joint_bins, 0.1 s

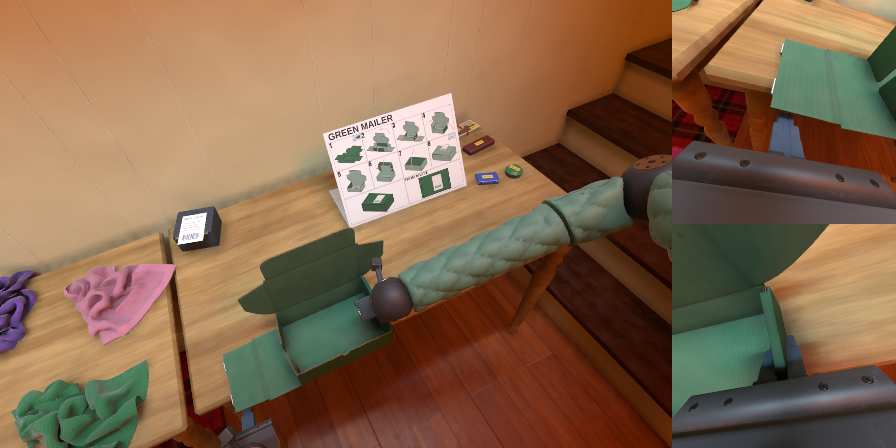R joints 66 41 -104 115 29 -70 -89, 670 -113 809, 48 0 -88, 0 -100 0, 9. L joints 37 58 -94 120 -30 -66 -74, 577 260 753, 87 0 -50, -1 -100 0, 0. Torso joints 801. Base. Camera 239 73 1659, 64 -18 -75, -39 -92 -11

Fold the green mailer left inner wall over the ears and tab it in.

128 128 128 128 128 128 128 0 130 131 129 132 131 127 125 0 128 128 128 128
